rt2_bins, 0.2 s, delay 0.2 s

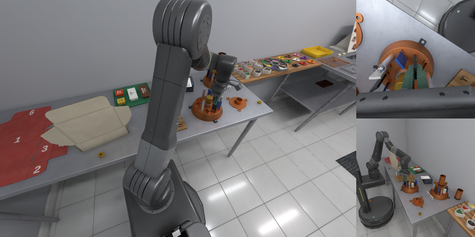R 309 -474 127, 0 0 -100, -49 87 0, 5. Base. Head -26 49. Camera -100 -36 636, 59 -28 -76, -43 -90 0

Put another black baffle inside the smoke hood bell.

0 128 128 123 128 128 128 241 128 128 128 128 128
